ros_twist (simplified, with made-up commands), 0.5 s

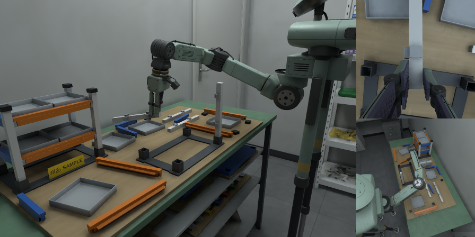R 626 416 167, 17 2 -99, 14 -99 0, 19. Base. Camera -46 1160 461, 57 -76 -31, -80 -60 -1

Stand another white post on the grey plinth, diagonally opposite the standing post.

twist: {linear: {x: -0.004, y: -0.011, z: 0.021}, angular: {x: -0.03, y: 0.10, z: 0.72}}
gripper: {position: 0.010}
cmd_vel: {linear: {x: 0.000, y: 0.000}, angular: {z: 0.000}}
